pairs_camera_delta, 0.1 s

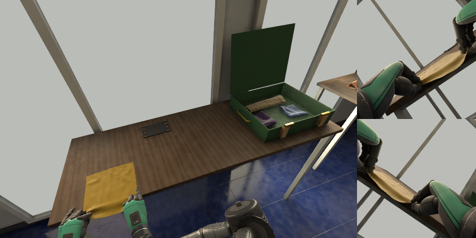R -198 345 693, -26 6 96, -34 -94 -3, 0, tips 15 38 125, 22 49 125, 4 47 125, -13 47 122, -28 90 109. L -361 385 666, -6 3 100, 16 99 -2, 0, tips 15 -40 125, 23 -49 125, 3 -48 125, -12 -47 122, -28 -89 109. Base. Camera 700, -8 -77 -63

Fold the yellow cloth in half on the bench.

R: position x=+0 y=+0 z=+0 rotation rx=-0.4 ry=+0.2 rz=-0.2 grip=+1 thumb thumb_x=+4 thumb_y=+31 thumb_z=-15 index index_x=-3 index_y=-18 index_z=-8 middle middle_x=+1 middle_y=-9 middle_z=-5 little little_x=+1 little_y=+0 little_z=+0 | L: position x=+0 y=+0 z=+0 rotation rx=-0.4 ry=+0.2 rz=-0.2 thumb thumb_x=+4 thumb_y=-30 thumb_z=-14 index index_x=-4 index_y=+16 index_z=-7 middle middle_x=+1 middle_y=+8 middle_z=-5 ring ring_x=+0 ring_y=+0 ring_z=+0 little little_x=+0 little_y=+2 little_z=+1 | base forward=+0 left=+0 turn_left=+0.0
